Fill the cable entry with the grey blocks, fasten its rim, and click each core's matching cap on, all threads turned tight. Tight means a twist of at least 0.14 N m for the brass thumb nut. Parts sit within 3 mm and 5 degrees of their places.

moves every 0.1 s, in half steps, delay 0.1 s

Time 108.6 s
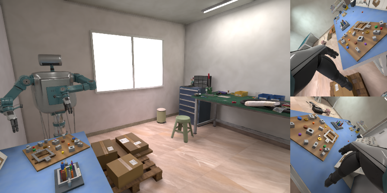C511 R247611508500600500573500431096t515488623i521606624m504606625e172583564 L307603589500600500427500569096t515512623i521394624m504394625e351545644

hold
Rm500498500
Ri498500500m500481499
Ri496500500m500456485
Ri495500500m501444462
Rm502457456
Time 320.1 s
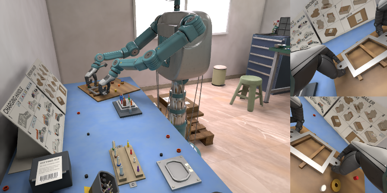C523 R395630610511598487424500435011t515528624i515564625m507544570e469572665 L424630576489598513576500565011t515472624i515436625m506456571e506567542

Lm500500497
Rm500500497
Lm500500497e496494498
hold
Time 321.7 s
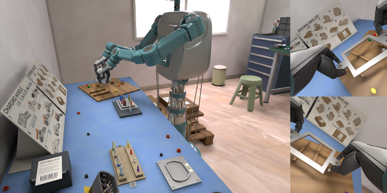C523 R412610622505598483404500472012t515528624i515564625m507545563e483581684 L425611579495599516596500528011t515472624i515436625m507456563e504557527

R593500549502544499500 L521498539502544499500
R595498549499544498500 L527498544500544500500
R588500545499536498500 L529498543500536500500e498492494
R568500537502524499500 L530498538500522500500e498496497
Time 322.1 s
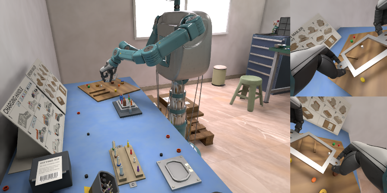C523 R432610632499598482400500504012t515528624i515564625m507545563e499588692 L430611587501599517600500496011t515472624i515436625m507456563e505556525

R543500524502512499500 L521498524500512500500e502500499
R519500511 L509500511e502500499
hold
hold
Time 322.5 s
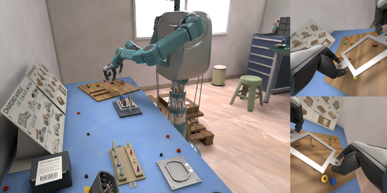C523 R439610637497598482401500512012t515528624i515564625m507545563e508590696 L434611592502599517599500487011t515472624i515436625m507456563e505556525

hold
B500502504
B500507514
Lt500484495m500499500 B500513528
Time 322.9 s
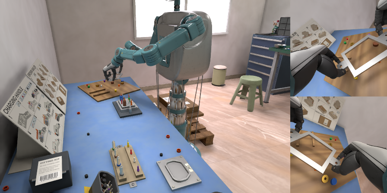C523 R439610635498598482401500511012t515528624i515564625m507545563e508590695 L434611590502599517599500488011t515472624i515436625m507456563e505556524

B500519542
B499524554
B499528563
B499531568
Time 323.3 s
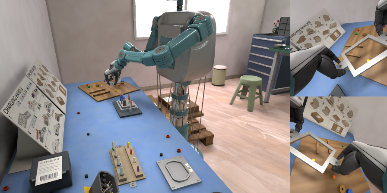C523 R440611610501598482400500497012t515528624i515564625m507545563e501590681 L442611565500599517600500503012t515472624i515436625m507455562e519556512

B498532570
L502498499 B498531569
B499529564
B499525555
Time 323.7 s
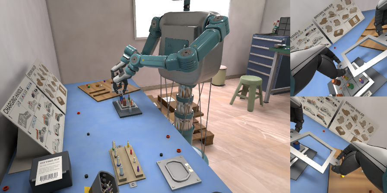C523 R450610572504598483403500476012t515528624i515564625m507545563e493590655 L461610528496598517597500524012t515472624i515436625m507455562e548556493

B499520545
L499498503500500500500 B499514532
L499498503 B500507518
hold
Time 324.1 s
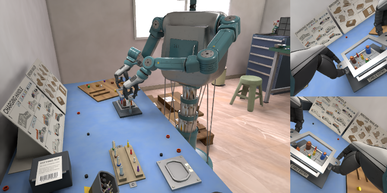C523 R459610552506599484407500464012t515528624i515564625m507545563e492590637 L476610509494598516593500536012t515472624i515436625m507455562e569556485

hold
hold
hold
hold
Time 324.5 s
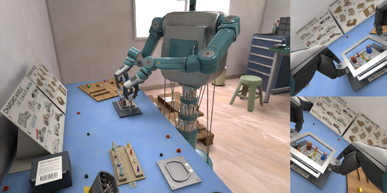C523 R459610552506598484407500463012t515528624i515564625m507545563e491590636 L475611510494598516593500536012t515472624i515436625m507455562e570556484

hold
hold
hold
hold
hold
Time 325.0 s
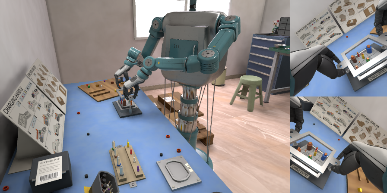C523 R459610551506598484407500463012t515528624i515564625m507545563e491590636 L475610509494598516593500536012t515472624i515436625m507455562e570556484

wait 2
R496506501500502500500 L494508499500502500500
R494516502 L490516499
R494524502500502500500 L493524500500502500500
R498526501 L496526501
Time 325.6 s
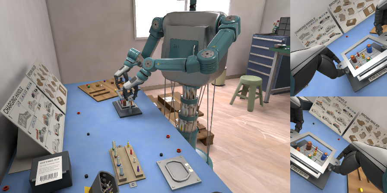C523 R458612551506598484407500464012t515528624i515564625m507545563e492590636 L474612509494598516593500536012t515472624i515436625m507455562e569557485

R501528502 L500528500
R501526502 L503526501
R500520500 L502520499
R500512500 L500512500
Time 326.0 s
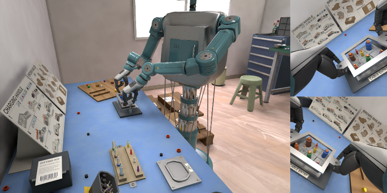C523 R458618552506598484406500465012t515528624i515564625m507545563e494591638 L474618509494598516594500535012t515472624i515436625m507455562e569559487

R500506500 L500508500
R501508502 L500508500
R501512502 L500512500
R500514500 L500514500
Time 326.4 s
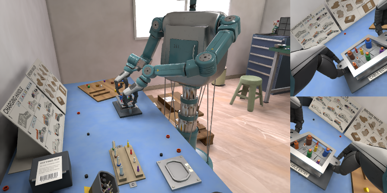C523 R458621552506598484406500465012t515528624i515564625m507545563e495591638 L474621509494598516594500535012t515472624i515436625m507455562e569561488

R500516500 L502516499
R500516500 L503514501
R500512500 L501512502
R501506502 L500508500
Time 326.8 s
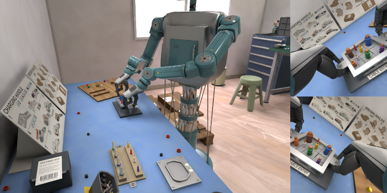C523 R458624551506598484407500465012t515528624i515564625m507545563e496591638 L474625509494598516594500535012t515472624i515436625m507455562e569562489

R501502502
R500500500
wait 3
R500502500t500508498i501492498 L500502500t500492498i501508498
Rt500499500i500499500 Lt500501500i500501500
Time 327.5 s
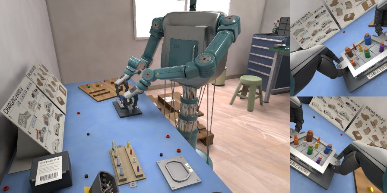C523 R458625552506598484406500465012t515528624i515564625m507545563e496591639 L474626509494598516594500535012t515472624i515435625m507455562e569563490

Ri500501500 Li500499500
Rt500499500i500502500 Lt500501500i500498500
Rt500498500i500502500 Lt500502500i500498500
Rt500497500i500503500 Lt500503500i500497500
Rt500492500i500508500m500499504 Lt500508500i500492500m500501504
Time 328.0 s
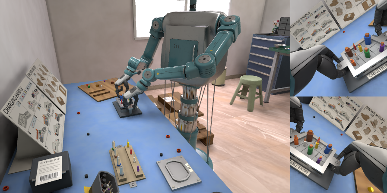C523 R458626552506598484406500465016t515525624i515567626m507545563e496591639 L474626509494598516594500535016t515474624i515433625m507455562e569563490

Ri500508500m500498507 Lm500502507
Rm500498508 L500500500m500501508
Rt500498500m499500506 Lm500501507
Rm499501505 Lm500500505
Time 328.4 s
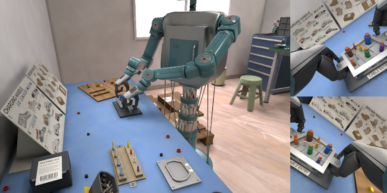C523 R458626552506598484406500465026t515518624i515575626m507543570e496591639 L474626509494598516594500535025t515481624i515425625m507457570e569563490

hold
hold
hold
R500496500 L500496500
R500490500 L500490500
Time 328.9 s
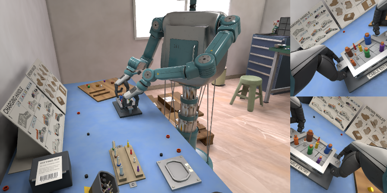C523 R458626552506598484406500465027t515518624i515576626m506544574e496591639 L474626509494598516594500535026t515482624i515425625m507457574e569563490

R500476500506500501500 L500476500496500498500m500500501
R501462497513500506500 L499460503487500494500
R501452494520500508500 L498450504478500493500e479466494
R502450496523500509500 L498448504478500493500e473462496
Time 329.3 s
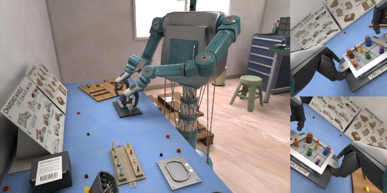C523 R458621552504599488406500465027t515518624i515576626m506544574e494591636 L474621509496599512594500535026t515482624i515425625m507457574e568560489

R497458509518500505500 L511454495484498494500
R487476531 L535464481492496496500
R478490550503500501500e483484547 L562466463496490498500
R475494563 L584458449500486500500
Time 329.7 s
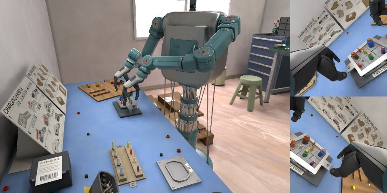C523 R457613554500600500406500465027t515518624i515576626m506544574e490590631 L477611507500600500593500536026t515482624i515425625m507457574e567554486

R471494568 L597452440502482499500
R471494568 L604450436502478499500e592474443
R471494568 L605452434500476500500e594468449
R471494568 L604452436499474498500
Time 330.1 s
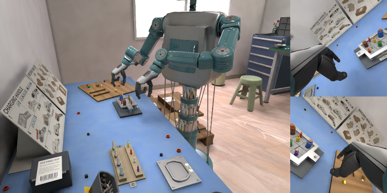C523 R451611568500600500406500465027t515518624i515576626m506544574e488585646 L497602495499600500588501548026t515482624i515425625m507457574e584551473

R472494567 L605454434501474497500
R471494568 L605458434502472499500
R471494568 L608462435502470499500
R472494567 L610464434501470497500e605462492
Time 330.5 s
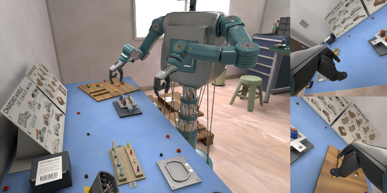C523 R444610583500600500406500465027t515518624i515576626m506544574e489578660 L519592482499600500577501564026t515482624i515425625m507457574e606545466

R475494563 L609466432501470497500e605458499
R476494554 L609470432500470500500e606460511
R482496538 L609474432500470500500
R492498517 L610476431502470499500
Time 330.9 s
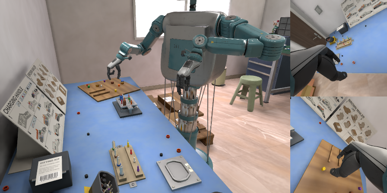C523 R439609596500600500406500465027t515518624i515576626m506544574e493571670 L543584468499600500561501579026t515482624i515425625m507457574e629537466

R498500504 L610480431501470497500
L610482431499472498500
L611486433500474500500
L611488433500476500500
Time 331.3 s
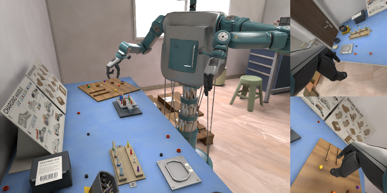C523 R438608598500600500406500465027t515518624i515576626m506544574e494570672 L566580453500600500542500591026t515482624i515425625m507457574e651529475

L609490432499478498500
L609492432499482498500
L595492441500486500500
L575494454500488500500
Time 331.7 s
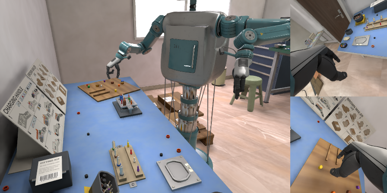C523 R438608598500600500406500465027t515518624i515576626m506544574e494570672 L590578439500600500527500596026t515482624i515425625m507457574e666521487

L546496472
L518500488e507506507
L503500498e501508502
hold
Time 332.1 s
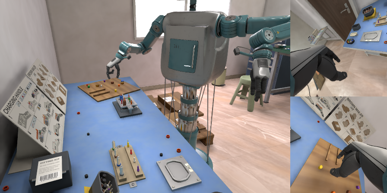C523 R438608598500600500406500465027t515518624i515576626m506544574e494570672 L601577432500600500522500598026t515482624i515425625m507457574e670518492

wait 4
L498500501
hold
L498500501
hold
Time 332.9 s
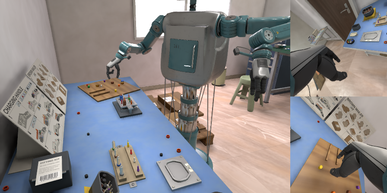C523 R438608598500600500406500465027t515518624i515576626m506544574e494570672 L601577432500600500522500598026t515482624i515425625m507457574e670518492

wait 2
Rt500497501i501504501m500500505
Rt500488501i501514501m499504521
Rt500478500i504520500m499525542
Rt501474498i507524498m499548544
Rt501480497i505514498m501557529
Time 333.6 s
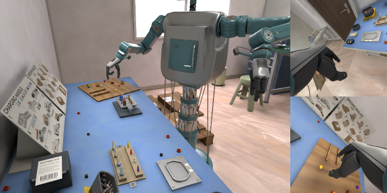C523 R438608598500600500406500465045t515508626i516588627m505547596e494570672 L601577432500600500522500598026t515482624i515425625m507457574e670519492

Ri505510498m501541511
Rt500496499m501521501
hold
R498500501t500508502i501495501m501498500
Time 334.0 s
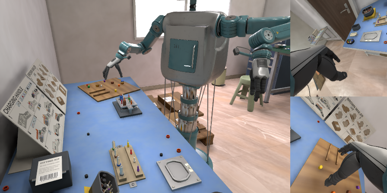C523 R438608598500600500406500465096t515488623i523606624m506603626e494570672 L601577432500600500522500598026t515482624i515425625m507457574e670519492

R482506512500496500500t500514501i500489501m501491500
R460512527500490500500t500516501i500488501m500488500
R436518545500480500500t500512500i500488500m500488500
R416524558500470500500t500511500i500489500m500488500
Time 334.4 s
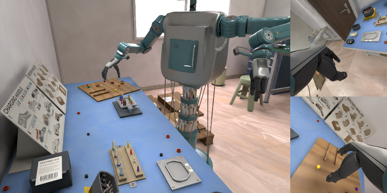C523 R434610601500600500408500461081t515500624i524596626m507597625e493568673 L601577432500600500522500598026t515482624i515425625m507457574e670518492

R405528566500464500500t500513500i500489500m500488500
R399528568500460500500t500513500i500489500m500488500
R402530566500462500500t500511500i500489500m500488500
R410534560498468501500t500500499i500499500m500499500
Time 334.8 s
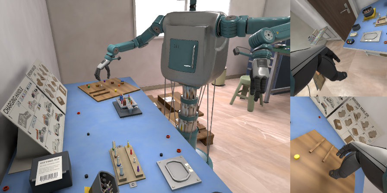C523 R414615614501600500421501439053t515514625i524582626m506583625e486557677 L601577433500600500522500598026t515482624i515425625m507457574e670518492

R438538541499480503500t501512498i500494499m500494498
R470542520499488503500t500501500i500496500m500496500
R494530506t500502500
R501512502t499499501i500499500m500500501
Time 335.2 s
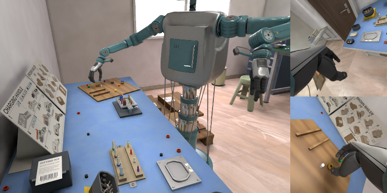C523 R400623623500600500432500427037t516523623i524575625m506575624e477554672 L601577432500600500522500598026t515482624i515425625m507457574e670518492

Rt501515497i499493498m500494498
Rt500499500i500499500m500499500
Rt500497500
hold
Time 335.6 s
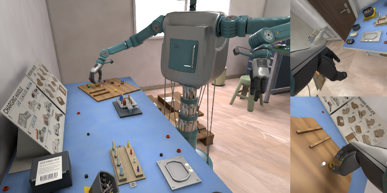C523 R401625623500600500432500426026t516529623i523570624m506571624e477555671 L601577432500600500522500598026t515482624i515425625m507457574e670518492

hold
hold
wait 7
R498500501
hold
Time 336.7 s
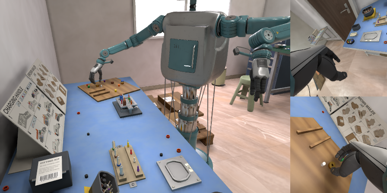C523 R401625623500600500432500426036t515521624i524572625m506572625e477555671 L601577432500600500522500598026t515482624i515425625m507457574e670518492

hold
hold
R501516502502500499500
R499532503
R498536501
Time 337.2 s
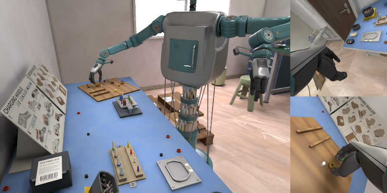C523 R401626623500600500432500426036t515521624i524572625m506572625e477556670 L601577432500600500522500598026t515482624i515425625m507457574e670518492

R500532500
R500520500
R500506500
hold
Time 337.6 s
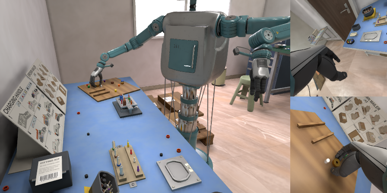C523 R400632623500600500432501426036t515521624i524572625m506572625e477560668 L601577432500600500522500598026t515482624i515425625m507457574e670519492

hold
Rt500502501i500497500m500497500
Rt500504501i500495500m500495500
Rt500504500m500495500
Rt500505500i500495500m500495500
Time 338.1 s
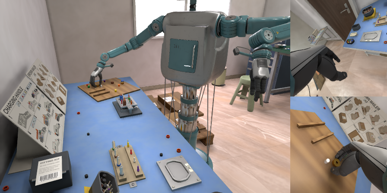C523 R400632623500600500432500426031t515523625i524569626m506569625e477560668 L601577432500600500522500598026t515482624i515425625m507457574e670518492

Rt500506500i500495500m500495500
Ri500495500m500495500
Rt500505500i500494500m500495500
Rt500501500i500499500m500495500
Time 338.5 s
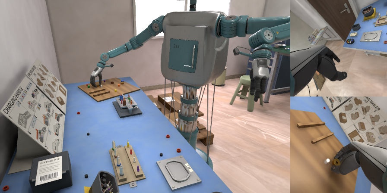C523 R400632623500600500432501426022t515528625i524564626m506564625e477560668 L601577432500600500522500598026t515482624i515425625m507457574e670518492

Rt500504499i500498499m500499499
Rt500509497i499496498m500498498
Rt501514496i499493498m500496498
Rt501515496m500494498
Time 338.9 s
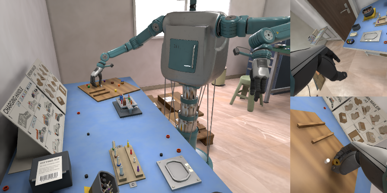C523 R401632623500600501432501426020t515528624i524563625m506563625e477560668 L601577432500600500522500598026t515482624i515425625m507457574e670519492

Ri499493498
hold
hold
hold
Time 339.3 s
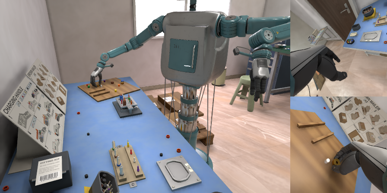C523 R400632623500600500432501426018t515529624i524563625m507562625e477560668 L601577432500600500522500598026t515482624i515425625m507457574e670519492

hold
R500496500
R500488500
R500464500
R503440493
R522432461498496501500
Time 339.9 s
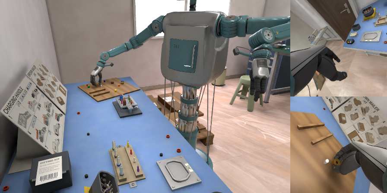C523 R401629623500600501432501426018t515529624i524563625m507562625e477558669 L601577432500600500522500598026t515482624i515425625m507457574e670519492

R547436426500494500500
R565458399500492500500
R572478385499488498500
R576488380499488498500
